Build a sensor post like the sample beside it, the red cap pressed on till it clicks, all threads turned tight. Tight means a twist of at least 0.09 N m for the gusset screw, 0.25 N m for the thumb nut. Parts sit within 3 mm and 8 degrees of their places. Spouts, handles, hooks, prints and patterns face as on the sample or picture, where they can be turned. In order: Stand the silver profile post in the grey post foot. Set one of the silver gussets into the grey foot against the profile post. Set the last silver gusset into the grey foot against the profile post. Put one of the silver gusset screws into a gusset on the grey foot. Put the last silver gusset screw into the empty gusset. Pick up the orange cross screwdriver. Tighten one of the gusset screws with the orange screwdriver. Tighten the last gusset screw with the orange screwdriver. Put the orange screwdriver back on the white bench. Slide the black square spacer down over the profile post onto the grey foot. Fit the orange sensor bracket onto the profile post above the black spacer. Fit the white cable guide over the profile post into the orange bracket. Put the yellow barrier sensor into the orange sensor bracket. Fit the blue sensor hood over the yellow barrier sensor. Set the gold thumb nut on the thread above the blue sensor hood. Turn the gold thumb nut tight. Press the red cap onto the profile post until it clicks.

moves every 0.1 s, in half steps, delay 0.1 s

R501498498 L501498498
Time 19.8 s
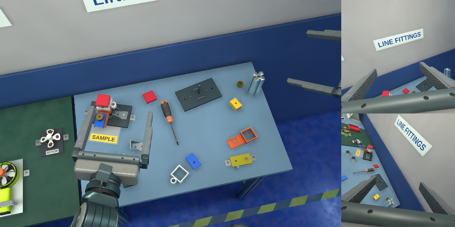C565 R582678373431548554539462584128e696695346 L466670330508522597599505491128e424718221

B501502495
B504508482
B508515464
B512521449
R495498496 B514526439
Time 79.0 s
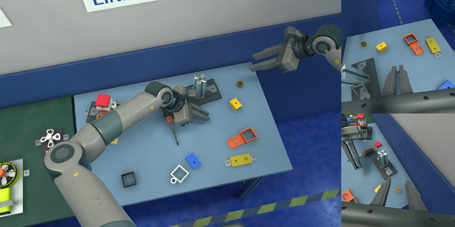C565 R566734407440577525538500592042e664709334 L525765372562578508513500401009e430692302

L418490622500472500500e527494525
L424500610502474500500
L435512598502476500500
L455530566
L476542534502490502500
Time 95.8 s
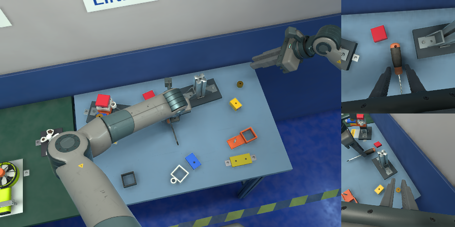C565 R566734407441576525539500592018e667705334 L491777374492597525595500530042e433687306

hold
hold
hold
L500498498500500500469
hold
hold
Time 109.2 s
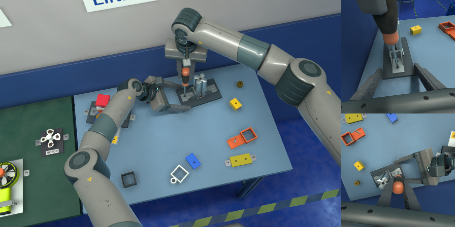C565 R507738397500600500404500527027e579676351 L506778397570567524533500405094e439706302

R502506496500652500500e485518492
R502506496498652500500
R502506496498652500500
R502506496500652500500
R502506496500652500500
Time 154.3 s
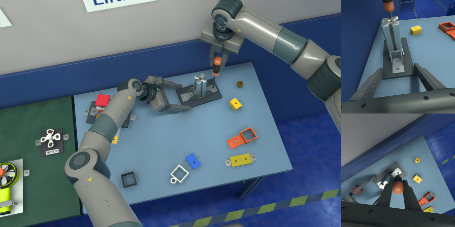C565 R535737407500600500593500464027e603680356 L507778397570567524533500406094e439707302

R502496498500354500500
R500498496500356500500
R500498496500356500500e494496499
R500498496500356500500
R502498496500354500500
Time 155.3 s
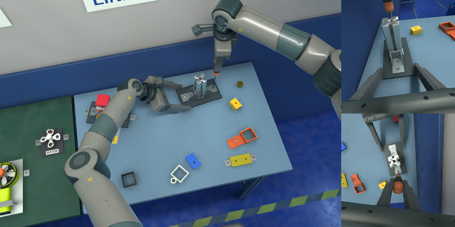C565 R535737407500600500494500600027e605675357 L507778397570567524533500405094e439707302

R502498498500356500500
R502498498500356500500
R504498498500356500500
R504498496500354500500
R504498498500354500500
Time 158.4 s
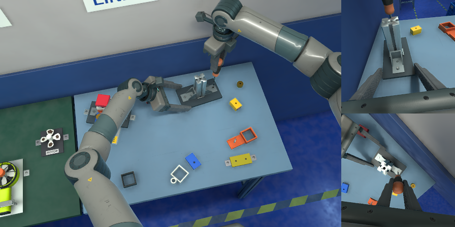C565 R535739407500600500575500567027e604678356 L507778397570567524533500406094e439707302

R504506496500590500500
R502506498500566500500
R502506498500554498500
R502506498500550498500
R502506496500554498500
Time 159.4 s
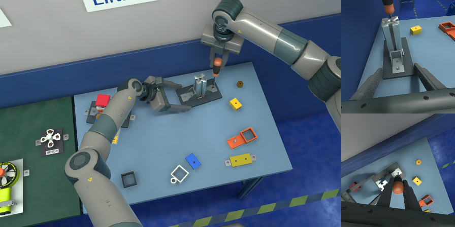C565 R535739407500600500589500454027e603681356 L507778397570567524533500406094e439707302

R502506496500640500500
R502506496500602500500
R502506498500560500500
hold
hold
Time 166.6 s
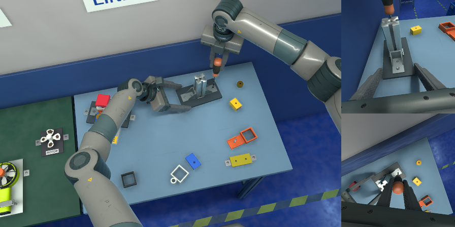C565 R535739407500600500589500455027e603681356 L507778397570567524533500406094e439707302

R504508496500640500500e485528492
R502508498500602500500
R502508498500560500500
hold
hold
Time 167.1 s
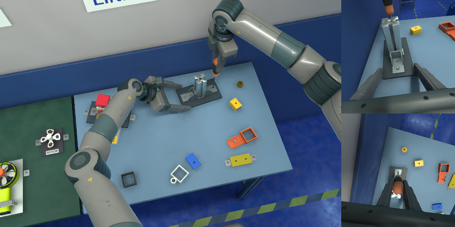C565 R536739407500600500528500404027e602685355 L507778397570567524533500406094e439707302

hold
hold
R502500496
R502492496500494500500
R502490498500456500500
R502490498500412500500
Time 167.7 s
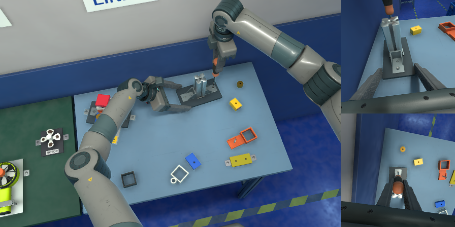C565 R536739407500600500525500403027e602685355 L507778397570567524533500406094e439707302

R500492498500378498500
R500496496502364500500
R500496498502358500500
R502496498500356500500
R502496498500354500500
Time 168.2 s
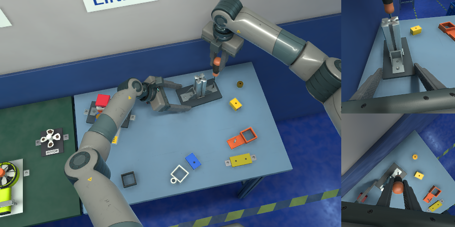C565 R535738407500600500584500446027e603682356 L507778397570567524533500405094e439707302

R502498498500354500500
R500498496500354502500
R500498496500356500500
R500498496500356500500
R502498496500354500500e494492501
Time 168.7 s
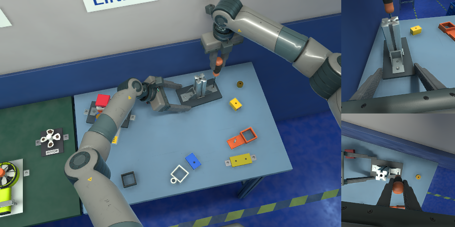C565 R535738407500600500591500542027e604678356 L507778397570567524533500405094e439707302

R502498496500354500500
R502498496500354500500
R502496498500354500500
R502496496500354500500
R502498496500356500500
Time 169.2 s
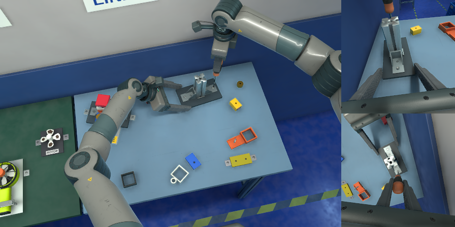C565 R535738407500600500514500599027e605676357 L507778397570567524533500405094e439707302

R502498496500356500500
R502498498500356500500
R502496498500354500500
R504498498500354500500
R504498496500354500500
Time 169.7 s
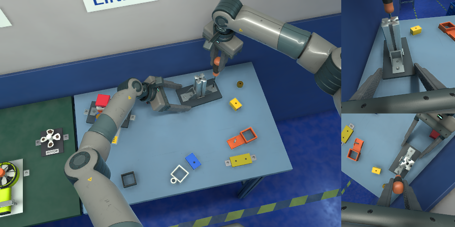C565 R535738407500600500425500566027e605673357 L507778397570567524533500405094e439707302

R504498498500354500500
R502498498500362500500
R502498498500400500500
R500496498500442500500
hold
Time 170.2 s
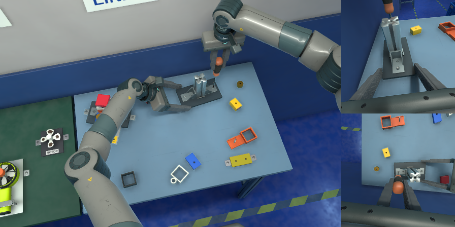C565 R536738407500600500403500477027e606671357 L507778397570567524533500406094e439707302

hold
hold
hold
R502506498
R502514498500508500500
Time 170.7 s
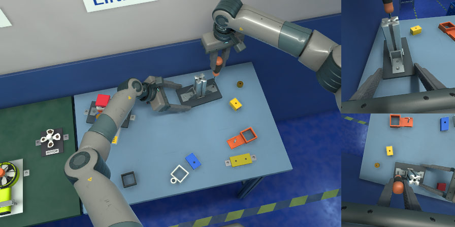C565 R536738407500600500406500467027e605671357 L507778397570567524533500405094e439707302

R502514496500544500500e490522497
R502510496500588500500
R502508496500622498500
R502508498500638500500
R502508498500644500500
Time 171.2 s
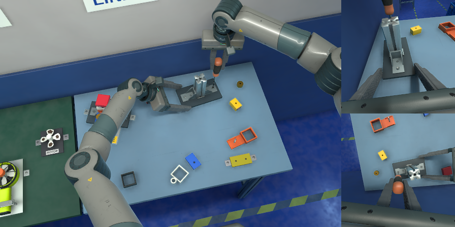C565 R535739407500600500401500512027e605673357 L507778397570567524533500406094e439707302

R502508498500646500500
R502508498500646500500
R502508498500646498500
R502508498500646498500
R502508498500648498500
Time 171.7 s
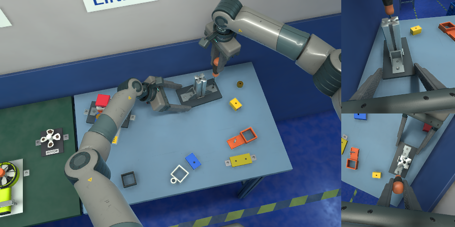C565 R535739407500600500456500590027e605675357 L507778397570567524533500406094e439707302

R502508498500648500500
R504508498500648500500e490526495
R504508498500646500500e490526495
R504508498500646498500
R502508498500648498500
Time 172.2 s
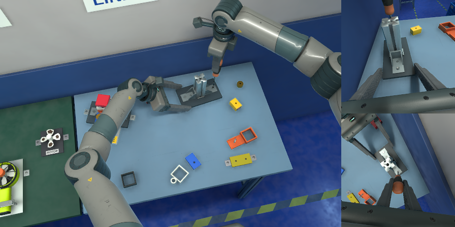C565 R535739407499600500551501586027e604677356 L507778397570567524533500406094e439707302

R502508498500648498500
R504508498500648500500
R504508498500642500500
R504508498500618500500
R504508498500588500500
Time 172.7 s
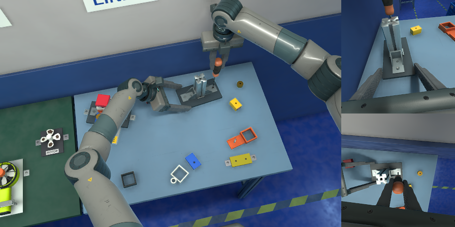C565 R535739407500600500600500504027e603680356 L507778397570567524533500406094e439707302

R504508496500566500500
R504508496500556500500
R504508496500552500500
R502508498500554500500
R502508498500578498500
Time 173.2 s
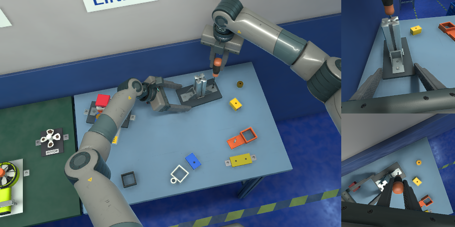C565 R535739407499600500592500460027e603681356 L507778397570567524533500406094e439707302

R502508498500608498500
R504508496500630500500e487526495
R504508496500634500500
R504508496500600500500
R504508498500560500500
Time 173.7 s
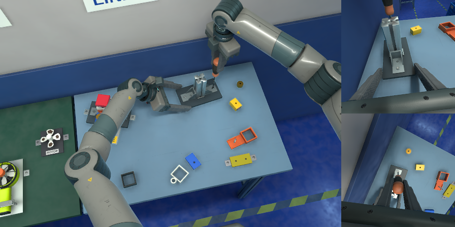C565 R535739407500600500541500409027e602684355 L507778397570567524533500406094e439707302

hold
hold
hold
hold
R502500496
R502494496502492498500
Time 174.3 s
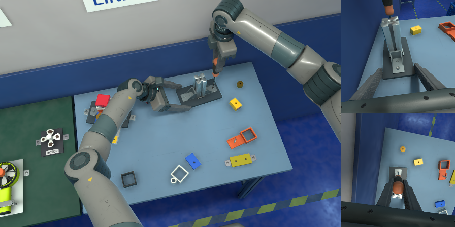C565 R536739407499600500524500403027e602685355 L507778397570567524533500406094e439707302

R502492498502456498500
R502492498500412500500
R502492498500380500500
R500494498500364500500
R500496498500358500500
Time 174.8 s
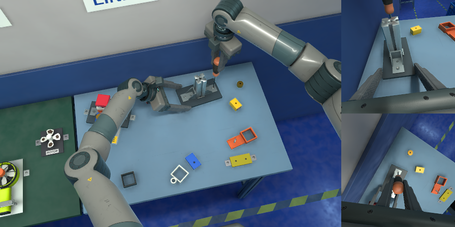C565 R536738407500600500565500424027e602683355 L507778397570567524533500406094e439707302

R500496498502356500500
R500498496500354500500
R502498496500354500500
R502498496500354500500
R502498498500356502500
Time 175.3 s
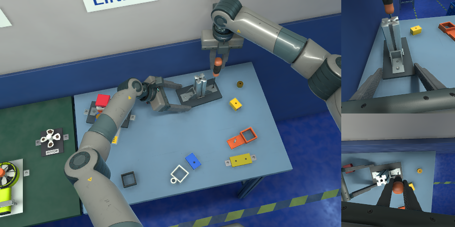C565 R535738407501600500599499513027e603679356 L507778397570567524533500405094e439707302

R500498496500356502500
R500498496500354500500e496492500
R500496496500354500500
R502496496500354500500
R502496498500354500500
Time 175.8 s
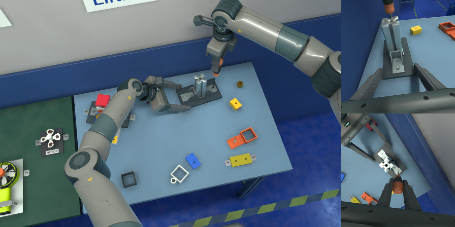C565 R535738407500600500543500590027e604677357 L507778397570567524533500405094e439707302

R502498496500354500500
R502498496500354500500
R502498496500356500500
R502498498500356500500
R502498498500356500500
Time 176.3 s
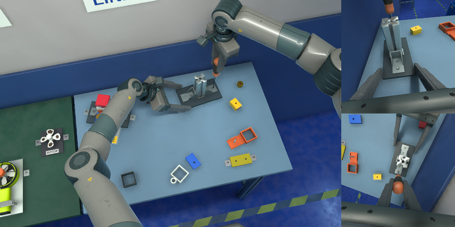C565 R535738407500600500447500585027e605674357 L507778397570567524533500406094e439707302

R504498498500354500500
R504498496500354500500
R504498498500354500500
R502498498500362500500
R502496498500400500500
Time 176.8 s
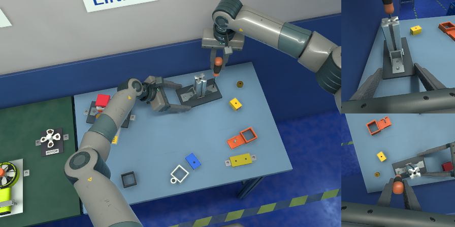C565 R536738407500600500400500501027e606672357 L507778397570567524533500405094e439707302

R502496498500442500500
hold
R502498498
hold
hold
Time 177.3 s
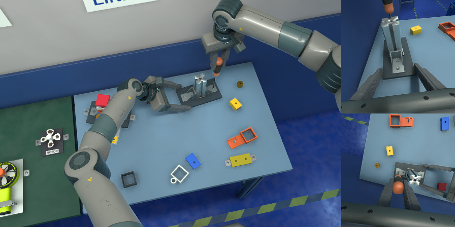C565 R536738407500600500405500467027e605671357 L507778397570567524533500406094e439707302

R502506496e492516497
R502514496500508500500
R502514496500544500500
R502510498500588500500
R502510498500622498500
R502510498500638498500
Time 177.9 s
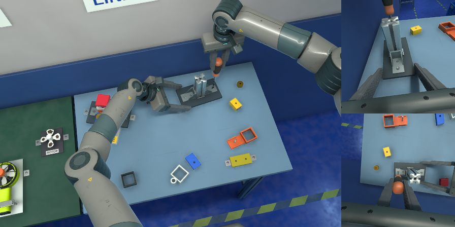C565 R535739407500600500401499485027e605673357 L507778397570567524533500406094e439707302

R502510498500644500500
R502510498500646500500
R504510498500646500500
R502510498500646500500
R502510498500646498500
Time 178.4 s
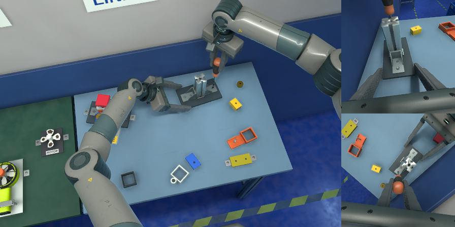C565 R535739407500600500431500573027e605675357 L507778397570567524533500406094e439707302

R502510498500648498500
R502510498500648498500e488520495
R504510498500648500500e490522497
R504510498500648500500e492524495
R504510498500646500500e492522495
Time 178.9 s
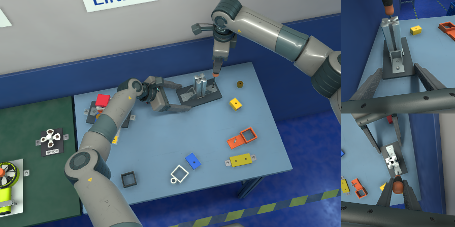C565 R535739407500600500524500597027e604677357 L507778397570567524533500406094e439707302

R504510498500646498500e487522495
R502510498500646498500
R502510496500648498500
R504510496500642500500
R504510498500618500500
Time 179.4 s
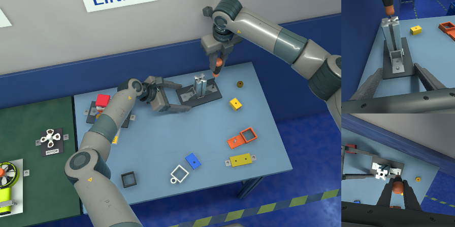C565 R535739407500600500595500533027e603680356 L507778397570567524533500406094e439707302

R504510498500590500500
R504510498500566500500
R502510496500556498500
R504510498500552500500
R504510498500556500500
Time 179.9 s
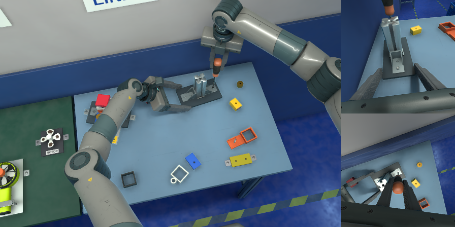C565 R535739407500600500595500470027e603682356 L507778397570567524533500406094e439707302

R504510498500578500500
R504510496500606500500
R502510496500630498500
R502510496500634498500
R502510498500602500500
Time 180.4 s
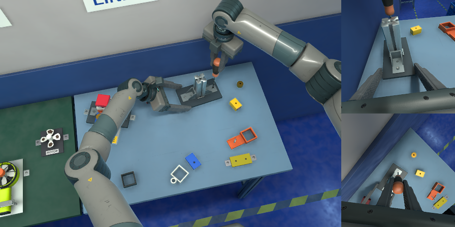C565 R535739407500600500564500423027e602683355 L507778397570567524533500406094e439707302

R504510498500560500500
hold
R502498498500494500500
hold
hold
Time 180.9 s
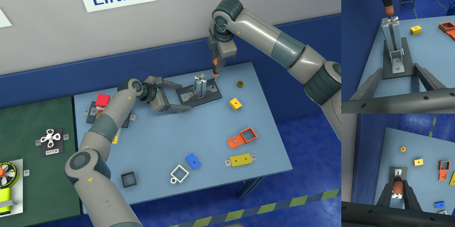C565 R536739407500600500527500404027e602685355 L507778397570567524533500406094e439707302

hold
hold
R502502498
R502506498500502500500
R502506498500516500500
R502506498500532500500
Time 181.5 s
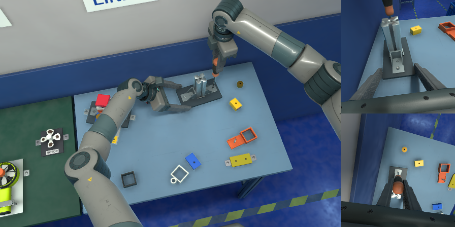C565 R536739407500600500531500405027e602684355 L507778397570567524533500406094e439707302

R502506496500544500500
R502506496500548500500
R502506496500538500500
hold
R502506498
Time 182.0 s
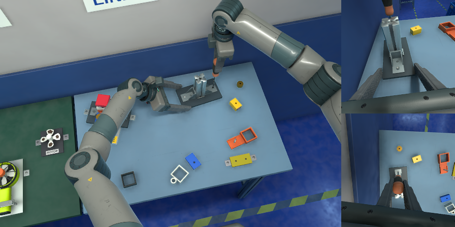C565 R536739407500600500508500400027e602685355 L507778397570567524533500405094e439707302

hold
hold
R502504498500494500500
R502502498502486500500
R502502498502484500500
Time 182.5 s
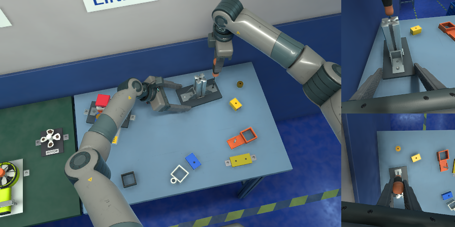C565 R535739407500600499505499400027e601685355 L507778397570567524533500406094e439707302

hold
hold
hold
hold
R502498498500498500500
R502494498
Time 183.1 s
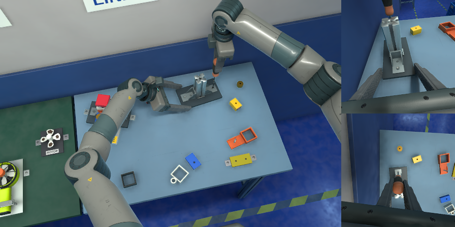C565 R536739407500600500511500401027e602685355 L507778397570567524533500406094e439707302

R502484498500496500500
R502474496500490500500
R502472496502456500500
R500480496500416500500
R500490498500384500500
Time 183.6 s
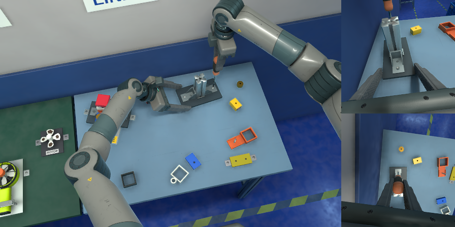C565 R536736407500600500524500403027e602683355 L507778397570567524533500406094e439707302

R500492498500370500500
R500494498502364500500
R502494498502362500500
R502494498502360500500
R502494498500360500500
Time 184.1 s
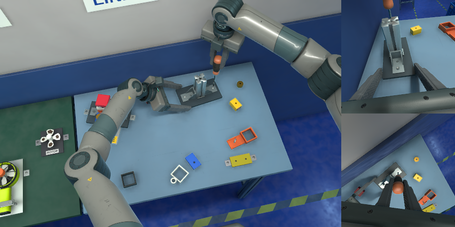C565 R535735407500600500591500458027e603679356 L507778397570567524533500406094e439707302

R500494498500360500500
R500496496500362500500
R502494496500362500500e494490501
R502494496500360500500
R502494496500360500500
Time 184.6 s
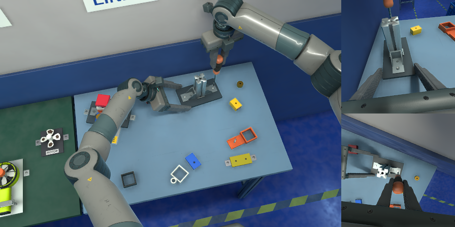C565 R535734407500600500587500550027e604676357 L507778397570567524533500405094e439707302

R502494496500360500500
R502496496500360500500
R502494496500360500500
R502494498500362500500
R502494498500362500500
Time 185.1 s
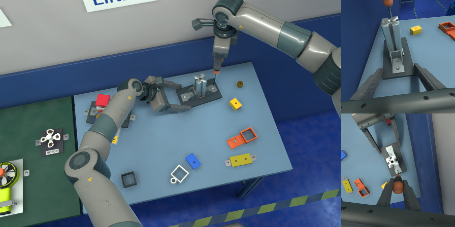C565 R535734407500600500508500600027e605673357 L507778397570567524533500406094e439707302

R502494498500362500500
R502496496500360500500
R502494496500360500500
R502494496500368500500
R504494498500404500500
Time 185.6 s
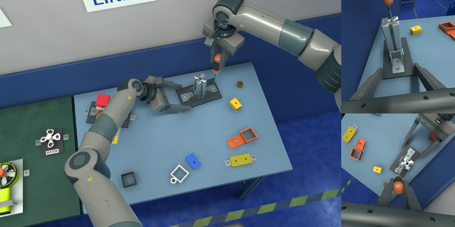C565 R535733407500600500423500564027e605671357 L507778397570567524533500406094e439707302

R502496498500444500500
hold
hold
hold
hold
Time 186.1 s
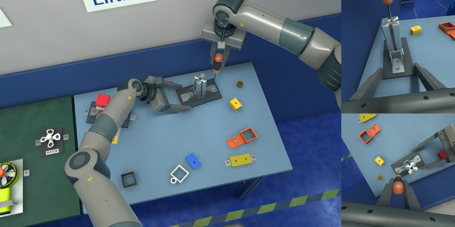C565 R535733407500600500407500536027e605670358 L507778397570567524533500405094e439707302

L502498498500500500511
hold
hold
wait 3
R502494496 L500494498
R500480496499496506500e500506500 L494480495
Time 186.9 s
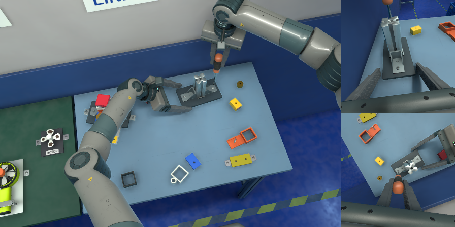C565 R535733407500600500407500536027e605670358 L507778397570567524533500405105e439707302

R498460496497492512500e508496501 L487460493
R496432496494486521500 L473432487
R495408493493482529500 L464410482
R487398487492478535500 L455394473498500500500
R480402478492476537500 L452388461496500498500
